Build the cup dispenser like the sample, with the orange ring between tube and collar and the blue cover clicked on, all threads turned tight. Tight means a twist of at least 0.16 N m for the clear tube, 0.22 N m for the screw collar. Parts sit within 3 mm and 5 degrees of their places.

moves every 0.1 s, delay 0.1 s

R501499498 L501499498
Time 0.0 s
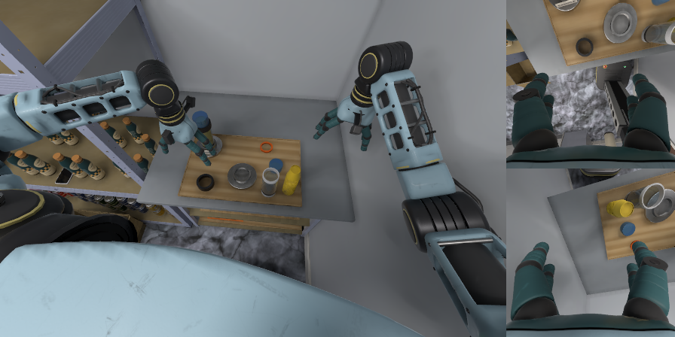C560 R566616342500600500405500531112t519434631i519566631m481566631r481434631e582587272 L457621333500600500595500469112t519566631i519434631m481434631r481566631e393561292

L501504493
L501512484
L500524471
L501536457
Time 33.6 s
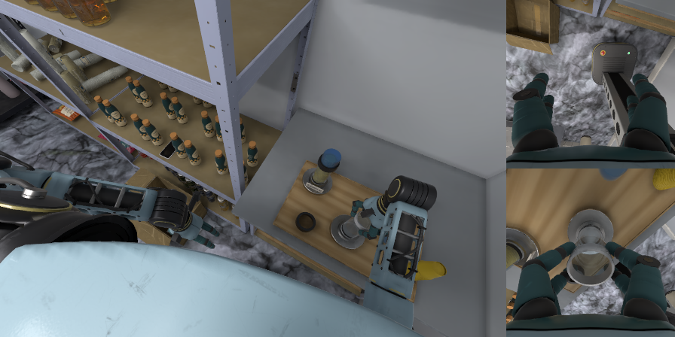C560 R590661293500600500517500402040t519472630i519528630m481529630r481471631e563619223 L458663285500600500595500469112t519566631i519434631m481434631r481566631e390572283

R499499499500502500500t500499500i500501500m500501500r500499500
Rt500497500i500503500m500503500r500497500
R500498499500502500500t500495500i500506500m500505500r500495500
R500490499500500500500t500494500i500507500m500506500r500495500
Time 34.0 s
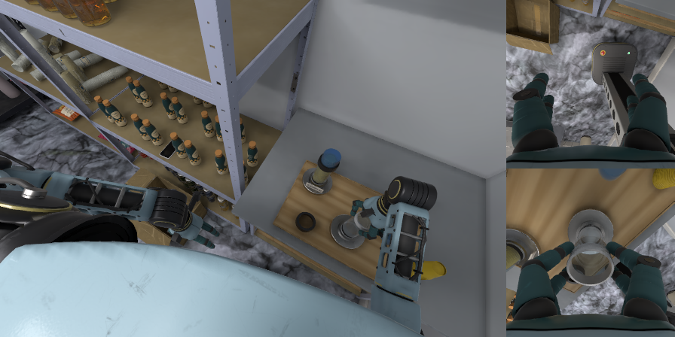C560 R589661293500600500516500401045t519469630i519531631m481531630r481468631e564619222 L458663285500600500595500469112t519566631i519434631m481434631r481566631e390572284

R500480499500498500500t499494500i500507500r500495500
R500470500t499497500i500503500r500497500
R501463501501499500500r500499500e515498506
R501457502502499500500t500501501e562490496
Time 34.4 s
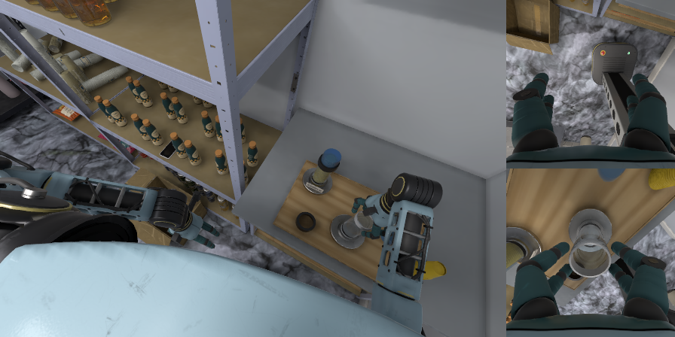C560 R589654294500600500517500401057t518463630i519537631m481536631r481464631e565619224 L458663285500600500595500469112t519566631i519434631m481434631r481566631e391572284

R501456500e590479491
R501468496499499501500e579478491
Re546484496
hold
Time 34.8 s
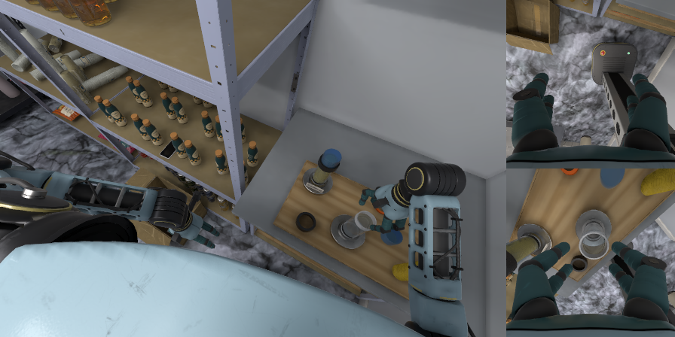C560 R590642294501600502518501402056t519464631i519537631m481536630r481464631e588613222 L458663285500600500595500469112t519566631i519434631m481434631r481566631e390572284

R499497498
hold
hold
hold
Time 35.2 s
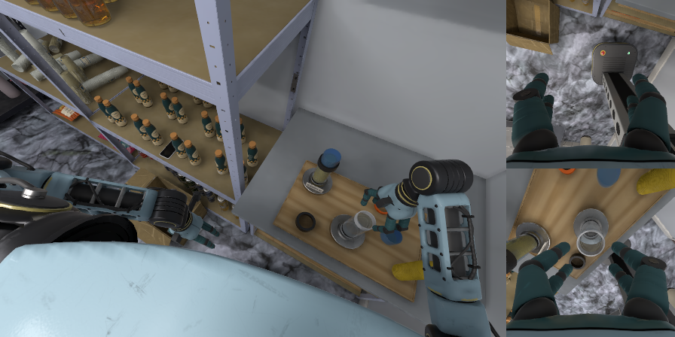C560 R590641294500600501518501402056t519464631i519537631m481536630r481464631e590613222 L458663285500600500595500469112t519566631i519434631m481434631r481566631e391572284

R502500499501499499500
R504500502502496497500
R508499506503490492500
R513497511505482486500
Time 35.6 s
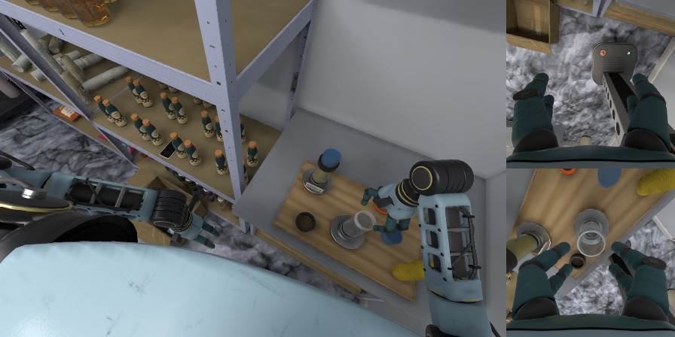C560 R590641294501600502520501402056t519464631i519537631m481536630r481464631e591612222 L458663285500600500595500469112t519566631i519434631m481434631r481566631e390572284

R520494516506474480500e518491500
R524491521507465473500e522488499
R528487525506456467500e526484498
R530483528504448459500e531479496
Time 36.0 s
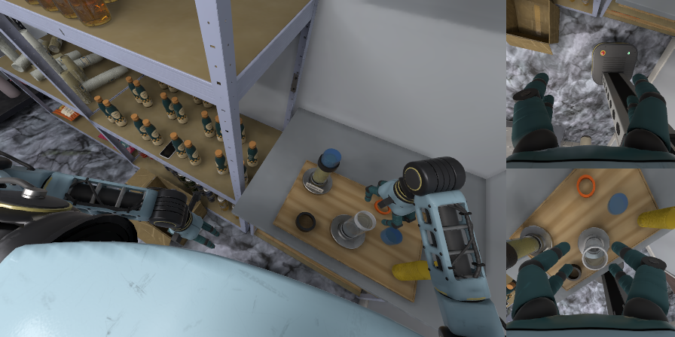C560 R597639300522597512549499413056t519464631i519537631m481536630r481464631e597609222 L458663285500600500595500469112t519566631i519434631m481434631r481566631e390572284

R529478530500440452500e535475495
R526473531495434445500e538470493
R519470530489428437500e539464491
R511469526483425430500
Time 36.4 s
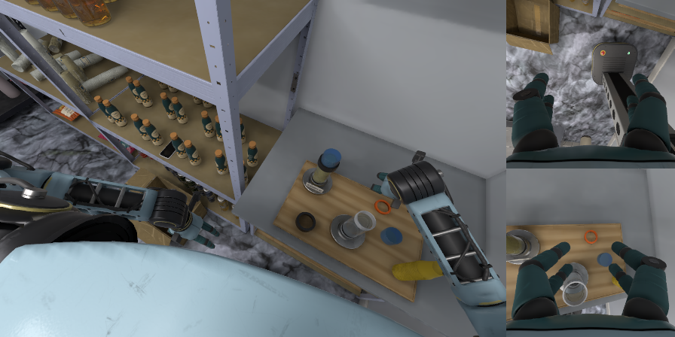C560 R607631311554576538583461460056t519464631i519537631m481536630r481464631e609600220 L458663285500600500595500469112t519566631i519434631m481434631r481566631e390572284

R501470522477423422500
R488468521476421414500
R474462525480420409500
R460456528487421410500
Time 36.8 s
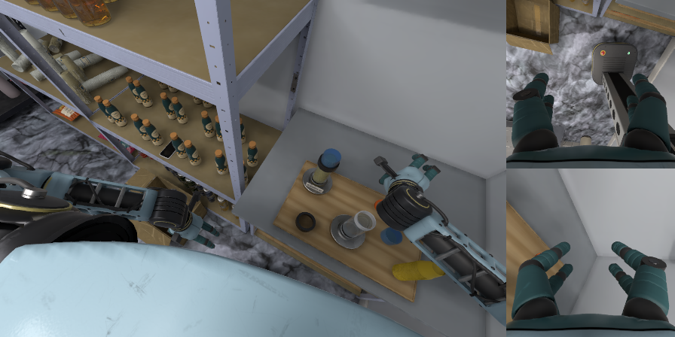C560 R607620320554538575522407530056t519464631i519537631m481536630r481464631e620585216 L458663285500600500595500469112t519566631i519434631m481434631r481566631e390572284

R450457523493423412500
R446467511496426414500
R449484493497429415500
R460504474496432415500
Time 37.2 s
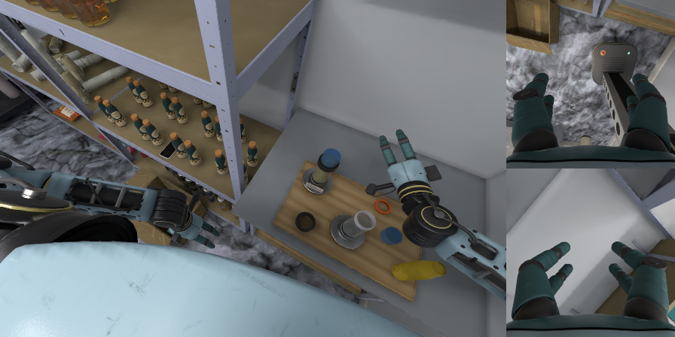C560 R591607329501516599418444510056t519464631i519537631m481536630r481464631e627570211 L458663285500600500595500469112t519566631i519434631m481434631r481566631e390572284

R476522457495434417500
R496536444493436420500
R517543434489439425500
R537546427486443430500
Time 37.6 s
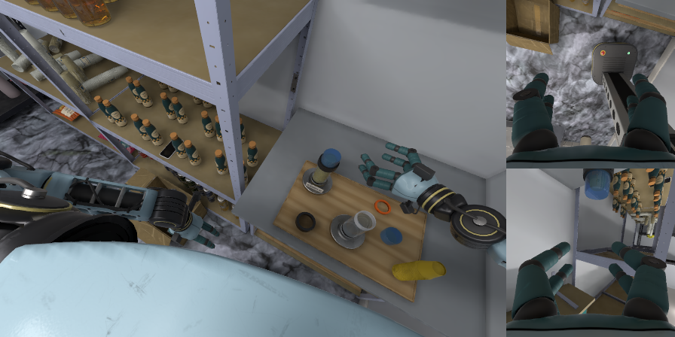C560 R582614315458543580421526445056t519464631i519537631m481537630r481464631e628557205 L458663285500600500595500469112t519566631i519434631m481434631r481566631e390572284

R553542423482447437500e495473477 Le500500500
R563534422479452444500e494478477
R568524423477457452500e493483477
R567515426476463460500e493487479
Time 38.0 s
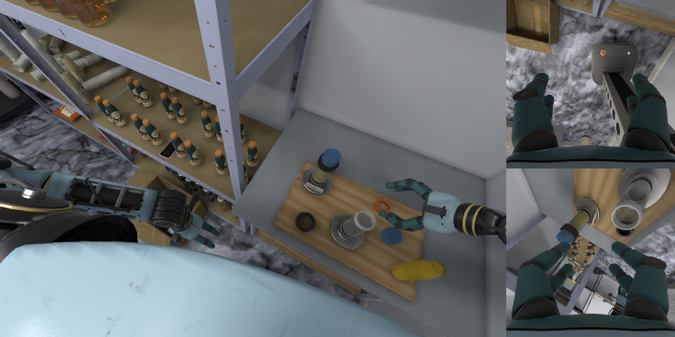C560 R598628291466583545493545411056t519464631i519537631m481537630r481464631e626548197 L458663285500600500595500469112t519566631i519434631m481434631r481566631e390572284

R562507432476469467500
R554500440477475474500
R545497449480481480500
R534494461484486485500e496496491
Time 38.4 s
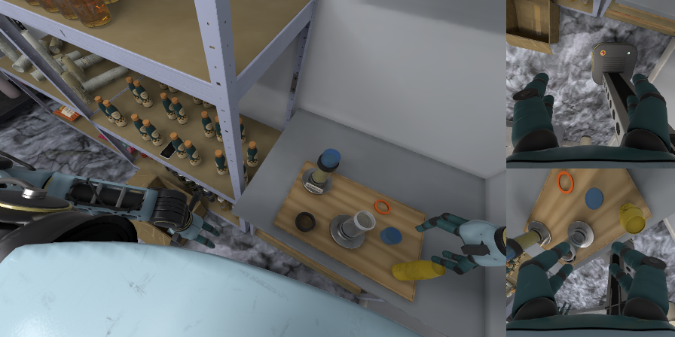C560 R618632269489598514536517408056t519464631i519537631m481537630r481464631e624545192 L458663286500600500595500469112t519566631i519434631m481434631r481566631e390572284

R523495473488491490500e497499493
R513496484493495494500
hold
hold
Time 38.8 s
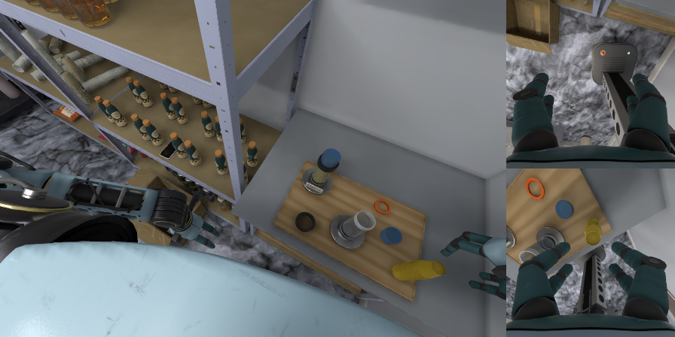C560 R627630260499600501547501412056t519464631i519537631m481536630r481464631e623544190 L458663286500600500595500469112t519566631i519434631m481434631r481566631e390572284

hold
hold
R499488499
R499480499
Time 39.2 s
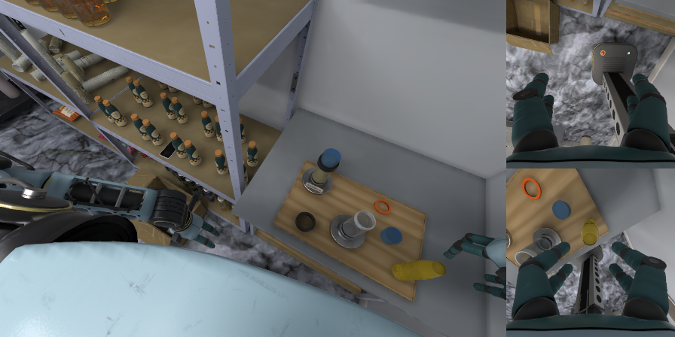C560 R627629260500600500547500412056t519464631i519537631m481536630r481464631e623544190 L458663286500600500595500469112t519566631i519434631m481434631r481566631e390572284

R498483499
R498498499
R498522499499500500500
R499541499
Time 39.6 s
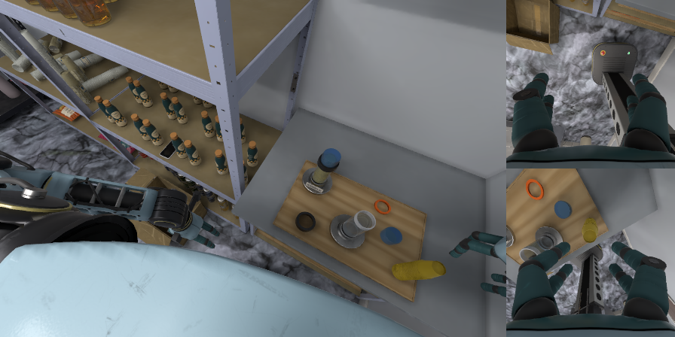C560 R627627260500600500547500412056t519464631i519537631m481536630r481464631e623543189 L458663286500600500595500469112t519566631i519434631m481434631r481566631e390572284

R499547499
R499542499
R499528499
hold
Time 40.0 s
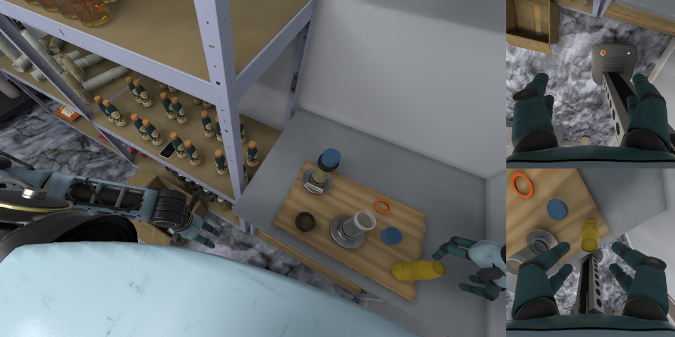C560 R626641260500600499547499412056t519464631i519537631m481536630r481464631e625547194 L458663285500600500595500469112t519566631i519434631m481434631r481566631e390572284

hold
hold
hold
hold
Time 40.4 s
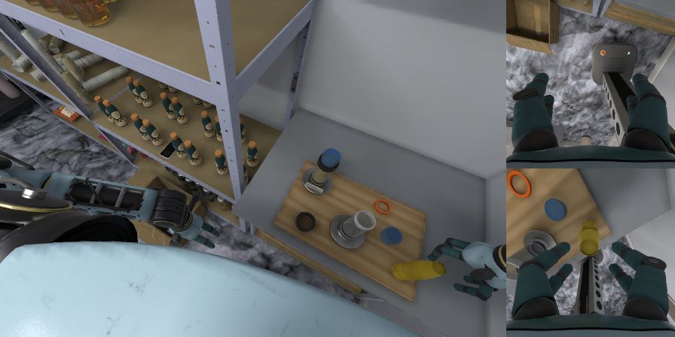C560 R626642260500600499547499412056t519464631i519537631m481536630r481464631e625547195 L458663286500600500595500469112t519566631i519434631m481434631r481566631e390572284

hold
R500511501501500499500
R501522502
R501531501
R501532500
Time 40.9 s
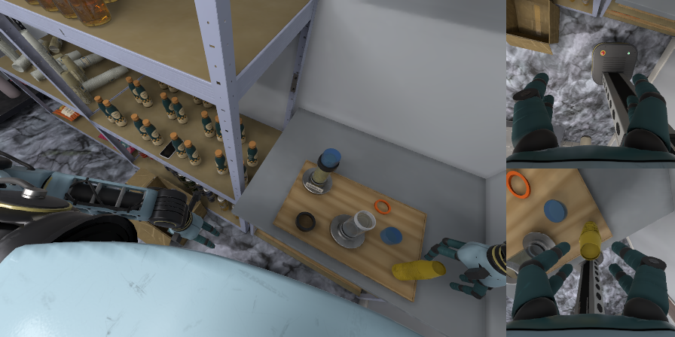C560 R627649260500600500547500412056t519464631i519537631m481536630r481464631e626550197 L458663286500600500595500469112t519566631i519434631m481434631r481566631e390572284

R500523499
R499513499
hold
hold
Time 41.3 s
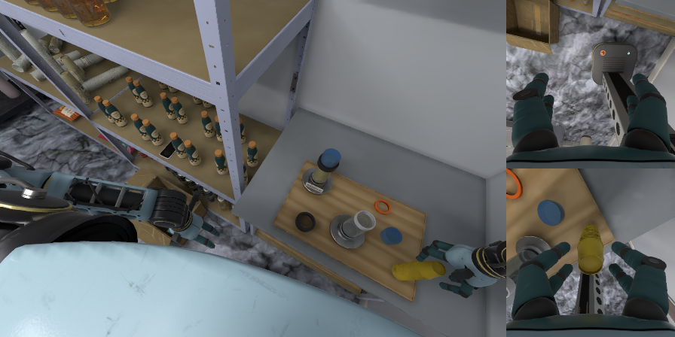C560 R627654260501600500547500412056t519464631i519537631m481536630r481464631e627552200 L458663285500600500595500469112t519566631i519434631m481434631r481566631e390572284

R499499499
hold
Rt500512500i500488501m500488501r500512501
hold
Rt500512500i500488500m500488500r500512500
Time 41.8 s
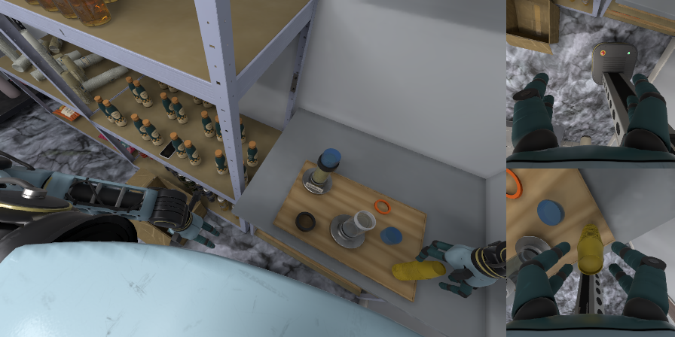C560 R627654260501600500547500412041t519472631i519530631m481530631r481471632e627552200 L458663286500600500595500469112t519566631i519434631m481434631r481566631e390572284

Rt500513500i500487500m500488500r500513500
Rt500511500i500488500m500488500r500512500
Rt500504499i500494499m500494499r500506499
Rt500501500i500496500m500499500r500502500
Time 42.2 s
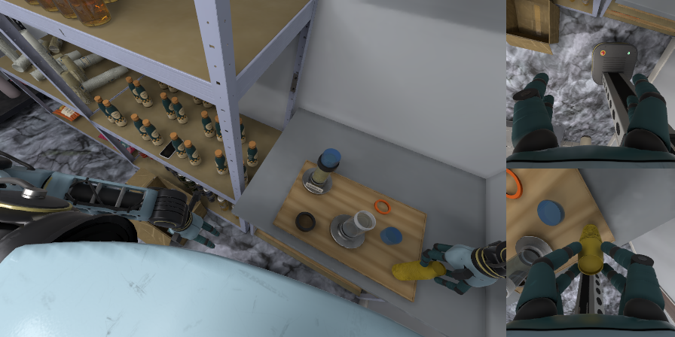C560 R627654260501600500547500412019t519484632i519518632m481520632r481481632e627552200 L458663286500600500595500469112t519566631i519434631m481434631r481566631e390572284

Rt500503499i500496499m500495498r500505498
Rt500508498i500492497m500490497r500511496
Ri500492497
R499493499t500504499i500495498m500493498r500507498
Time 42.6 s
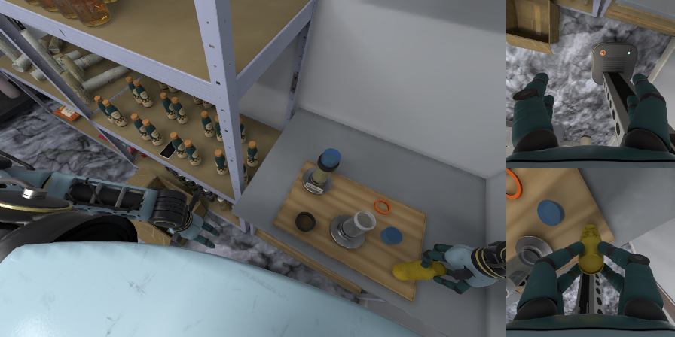C560 R627654260501600500547500412014t519486631i519516631m481519631r481483631e627552200 L458663286500600500595500469112t519566631i519434631m481434631r481566631e390572284

R498481500501500500500m500493498
R492465504502500499500
R483449511503500499500
R472439518504500499500
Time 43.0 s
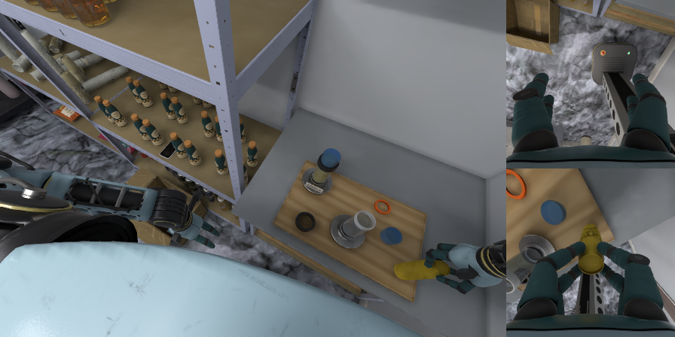C560 R626647261501600501547501412015t519486631i519516631m481519631r481483631e626549196 L458663285500600500595500469112t519566631i519434631m481434631r481566631e390572284

R463435525504500499500i500494498m500492497r500508497
R456436529505500498500t500504498i500493498m500491497r500509497
R452439533505500498500
R449442535505500498500
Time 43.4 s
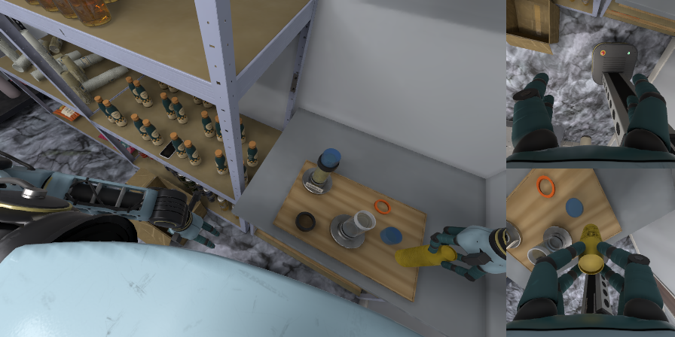C560 R613625271504600507547505412014t519486630i519516631m481518631r481483631e626547196 L458663286500600500595500469112t519566631i519434631m481434631r481566631e390572284

R446445537505500499500t499504499
R446451537505499499500
R448459536505500499500e509519555
R456474530
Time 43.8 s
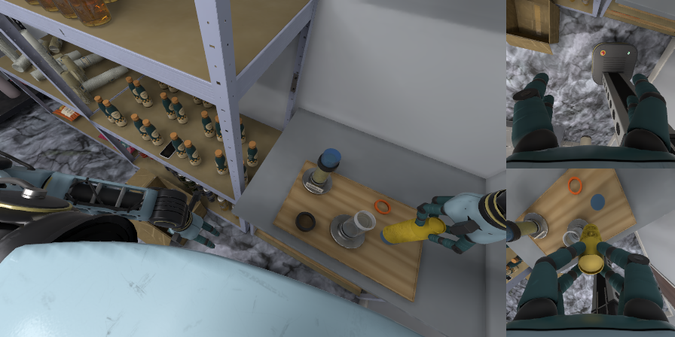C560 R596609283505599513547509412014t519486631i519516631m481518631r481483631e629553209 L458663286500600500595500469112t519566631i519434631m481434631r481566631e390572284

R468492521
R480510511
R490522504501499500500
R496523500
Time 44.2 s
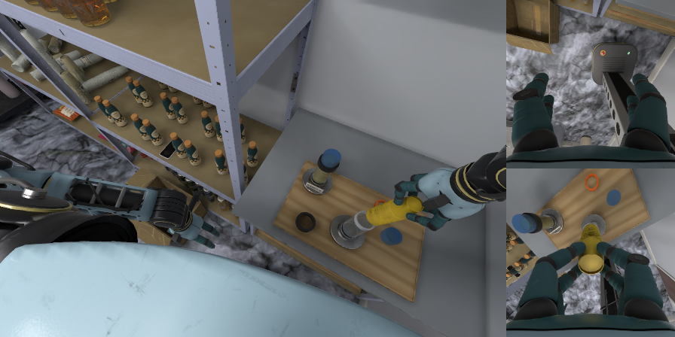C560 R588608288506599514547509412014t519486631i519516631m481518631r481483631e630557219 L458663285500600500595500469112t519566631i519434631m481434631r481566631e390572283

R499515499
hold
Rt500503499i500495498m500493498r500507498
Rt500502499i500496498m500494498r500506498
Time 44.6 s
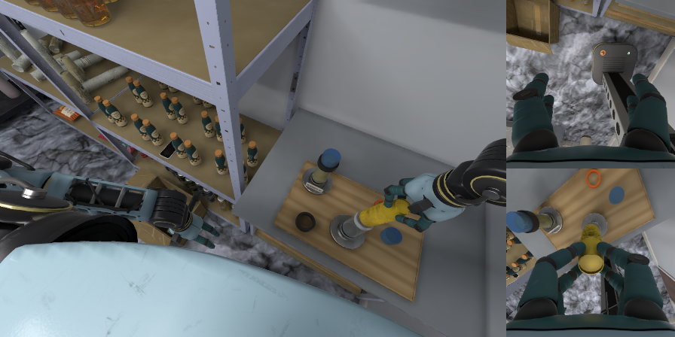C560 R587613289506599515548510413014t519486631i519516631m481518631r481483631e629558219 L458663285500600500595500469112t519566631i519434631m481434631r481566631e390572284

hold
Ri500496499
R500502499501500500500
R500504499
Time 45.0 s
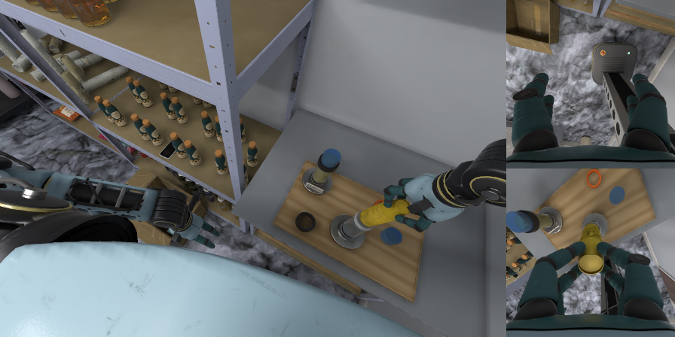C560 R587613289506599515548510413014t519486630i519516631m481518631r481483631e629558219 L458663285500600500595500469112t519566631i519434631m481434631r481566631e390572284

R500506499
R500506499
R499505498
R498503497
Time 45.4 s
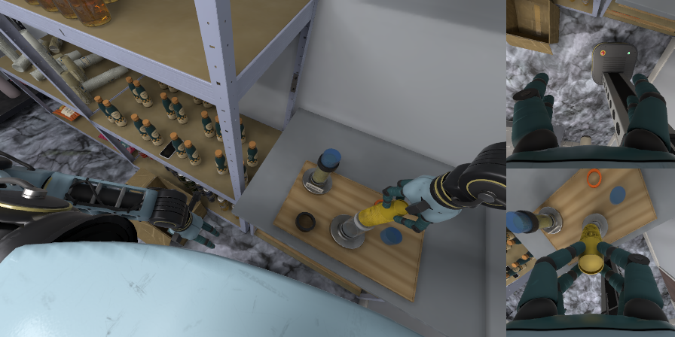C560 R588615289506599515548511413014t519486630i519516631m481518631r481483631e629558218 L458663285500600500595500469112t519566631i519434631m481434631r481566631e390572284

R498502495
R498501494
R498501495
R499502497499500501500
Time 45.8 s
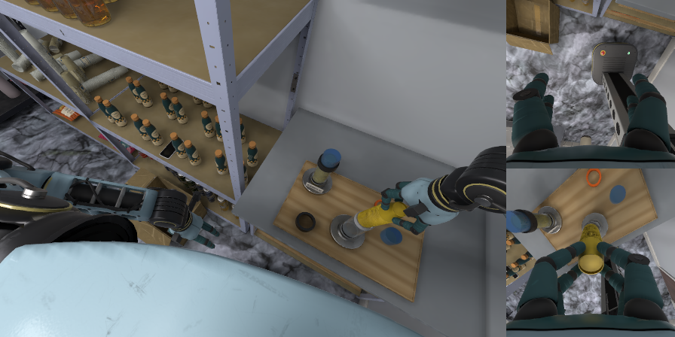C560 R587616288506599515548511413014t519486630i519516631m481518631r481483631e629558218 L458663285500600500595500469112t519566631i519434631m481434631r481566631e390572284

R500503501498500501500
R501504503497500501500
R501504504497500501500
R502504505497500501500
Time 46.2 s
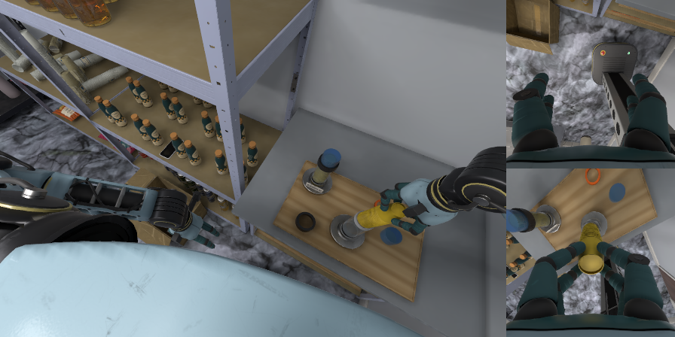C560 R587617288505599513547509412014t519486630i519516631m481518631r481483631e629559219 L458663285500600500595500469112t519566631i519434631m481434631r481566631e390572284

R502504505497500501500
R502503504
R501502502499500501500
hold
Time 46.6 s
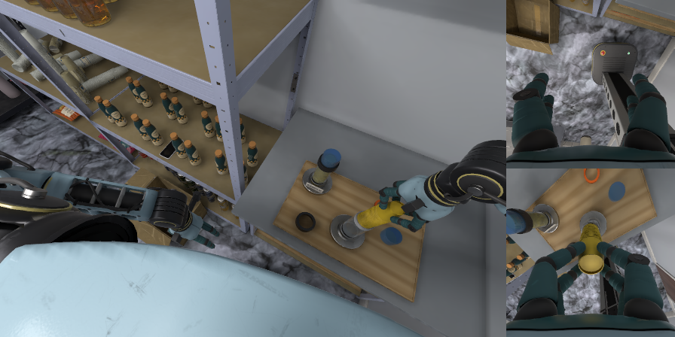C560 R588618290504599510547507412014t519486630i519516631m481518631r481483631e629560221 L458663285500600500595500469112t519566631i519434631m481434631r481566631e390572283

hold
R499499499
hold
Ri501495498m501493498r501507498
hold
R500502501498500500500
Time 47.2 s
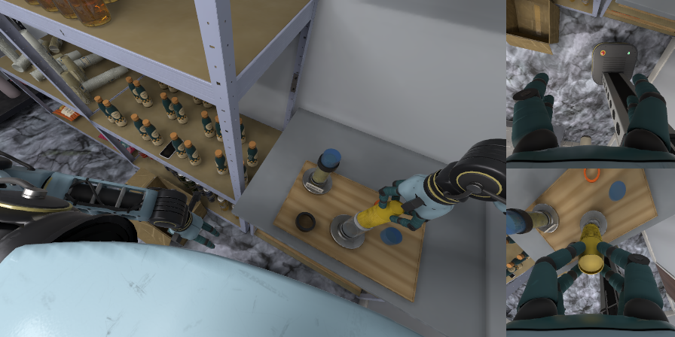C560 R588619290503599510547507412014t519486630i519516631m481518631r481483631e629560221 L458663285500600500595500469112t519566631i519434631m481434631r481566631e390572284

R502507504496500501500
R503514507493500502500i501496499m501493498r501507498
R504520509492500503500
R504529508493500502500
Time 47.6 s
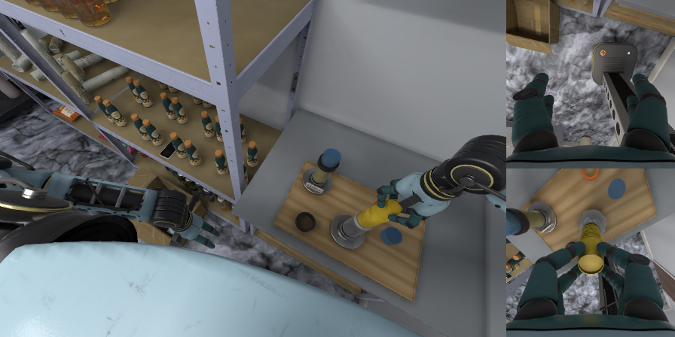C560 R589622292501600504547503412014t519486630i519516631m481518631r481483631e628562225 L458663285500600500595500469112t519566631i519434631m481434631r481566631e390572284

R502539505i501495499m501493498r501507498
R501548501t499503499i501494498m501492497r501508497
R500552499t499504499i501493498m501491497r501509497
R500550498500500500500i501493498m501491497r501509497
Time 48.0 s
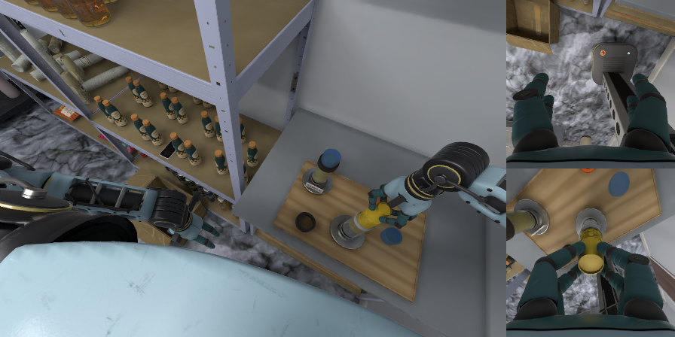C560 R589636294500600499547499412014t519486630i519516631m481518631r481483631e627568228 L458663285500600500595500469112t519566631i519434631m481434631r481566631e390572283

R500542498i501493498m501491497r501509497
R499533498i501493498m501491497r501509497
R500524499i501493498m501491497r501509497
R499516498i501493498m501491497r501509497
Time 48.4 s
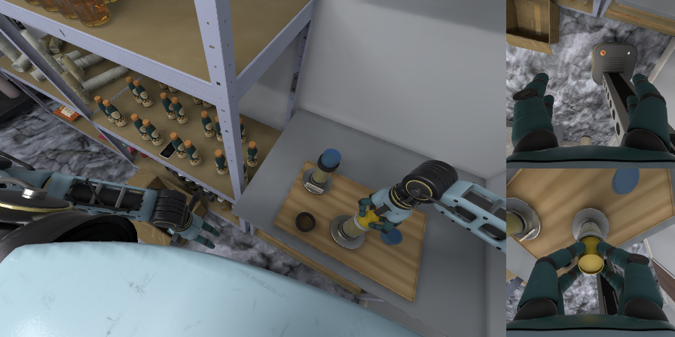C560 R589649293500600499547499412014t519486631i519516631m481518631r481483631e625572230 L458663285500600500595500469112t519566631i519434631m481434631r481566631e390572283

Ri501493498m501491497r501509497
Rt499503499i501495498m501492497r501508497
Rt499502499i501496498m501493498r501506498
R500500499i501496498m501493498r501506498
Ri501496498m501493498r501506498
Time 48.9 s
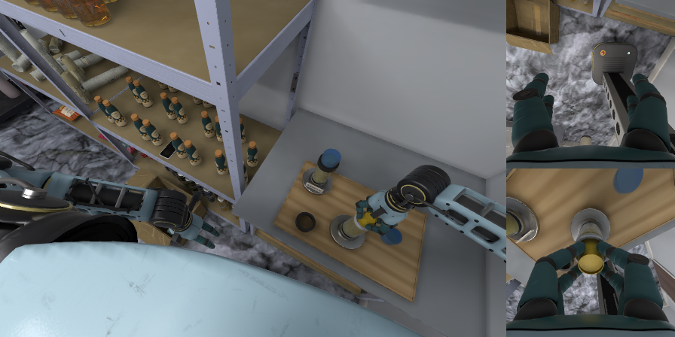C560 R589651293500600500547500412014t519486631i519516631m481518631r481483631e625573230 L458663285500600500595500469112t519566631i519434631m481434631r481566631e390572284

Rt500502500i501497500m501495499r501505499
R500500499500501500500t500501500i500499500m500498500r500502500
R500500499500502500500t500499500i500501500m500501500r500499500
Rt500497500i500503500m500503500r500497500
R500499499500502500500t500494500i500505500m500505500r500495500
R502492500500500500500t500480500i500518500m500518499r500482499
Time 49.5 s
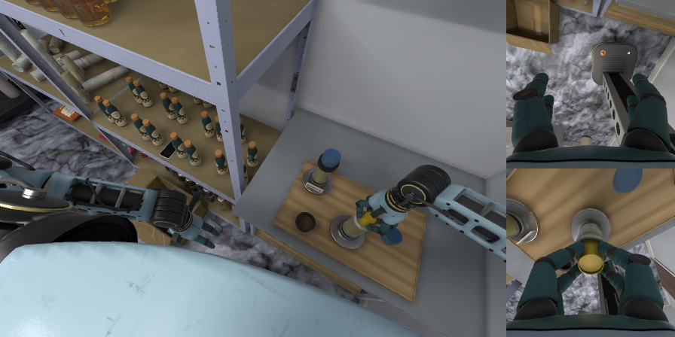C560 R590651294500600499546499411020t519483631i519519631m481521631r481480631e625573230 L458663285500600500595500469112t519566631i519434631m481434631r481566631e390572284

R507485503500498500500t500474500i500522500m500521500r500478499
R521486511500497500500t500482500i500517500m500514500r500484500
R537494521500497500500t500493500i500509500r500493500
R552507530500496500500e498498513
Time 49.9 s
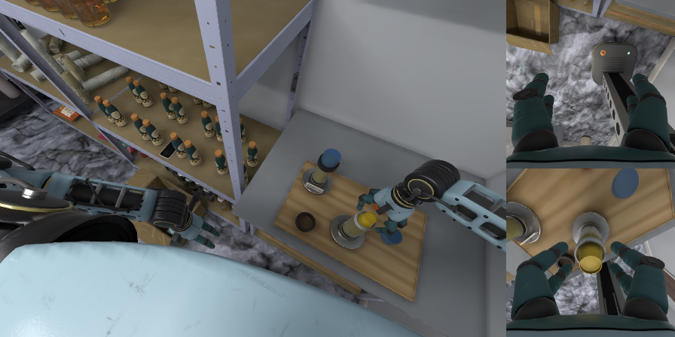C560 R595647297500600499547499412061t519461631i519538631m481538631r481462631e626571230 L458663285500600500595500469112t519566631i519434631m481434631r481566631e390572284

R562517536501496500500
R566526538501496500500
R566532537501496500500
R562537534501496499500
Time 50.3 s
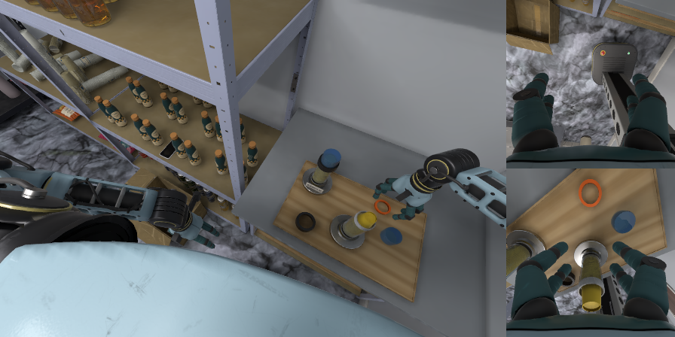C560 R615655309499600499551499414061t519461631i519538631m481538631r481462631e623573237 L458663285500600500595500469112t519566631i519434631m481434631r481566631e390572283

R554540530502496499500
R538539521
R522535511
R509524504
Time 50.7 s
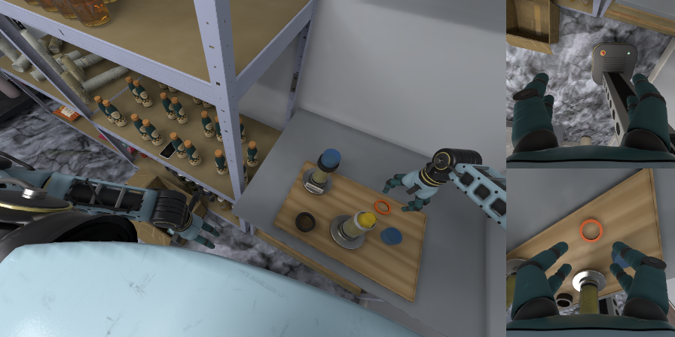C560 R629667317498600499554500416061t519461631i519538631m481538631r481462631e615579249 L458663285500600500595500469112t519566631i519434631m481434631r481566631e390572283

R503513500
hold
hold
R500500499500500499500
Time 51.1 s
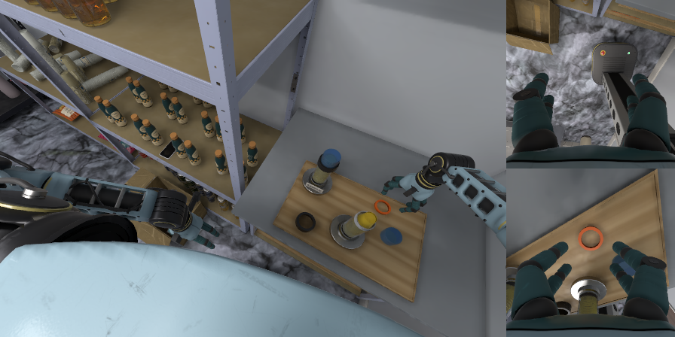C560 R630670317499600500554500416061t519461631i519538631m481538631r481462631e613581251 L458663285500600500595500469112t519566631i519434631m481434631r481566631e390572283

hold
hold
R499501499 L500502499
R499508499e500508501 L500509499e500509500
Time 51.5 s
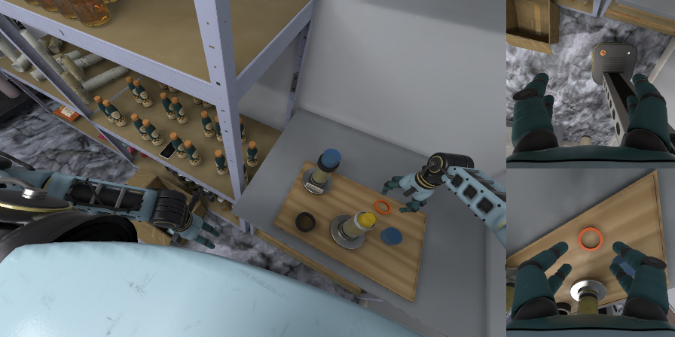C560 R630671317500600500554500416061t519461631i519538631m481538631r481462631e613581251 L458663285500600500595500469112t519566631i519434631m481434631r481566631e390572283

R500518498e499518501 L500518499e500519500
R500526499e498526502 L500526499e501526500
R500530499e497529503 L500530500e501529501
R499528499e498528502 L500528500e501528501
